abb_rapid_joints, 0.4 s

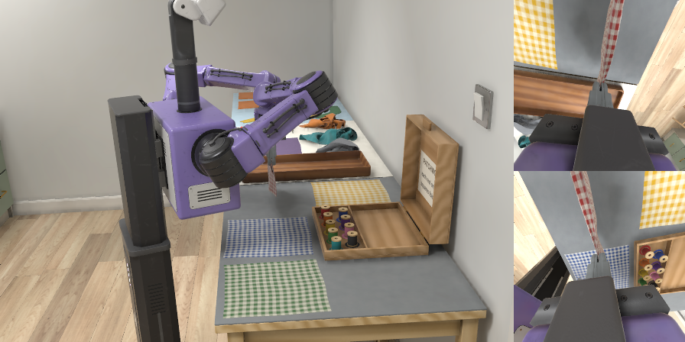R joints 118 -2 80 99 -37 -90 51, 325 121 175, 0 0 -100, 94 -33 0, 2. L joints 155 73 32 129 -42 -103 -31, 386 300 174, -1 1 -100, -94 33 1, 2. Torso joints 669. Base. Camera -271 -1486 762, 30 89 -34, 94 -34 -5
T_ROB_R: MoveAbsJ [117.7,-2.0,79.6,99.2,-37.0,-90.5,51.4], vmax, fine, tool0;
T_ROB_R: g_MoveTo 2.1;
T_ROB_L: MoveAbsJ [155.0,73.1,31.9,128.6,-42.1,-103.2,-31.2], vmax, fine, tool0;
T_ROB_L: g_MoveTo 1.8;
Set_torso [668.8];
Set_base [0.0,0.0,0.0];

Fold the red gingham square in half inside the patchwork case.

T_ROB_R: g_MoveTo 1.1;
T_ROB_L: MoveAbsJ [155.0,73.1,31.9,128.6,-42.2,-103.2,-31.2], vmax, fine, tool0;
T_ROB_L: g_MoveTo 0.0;
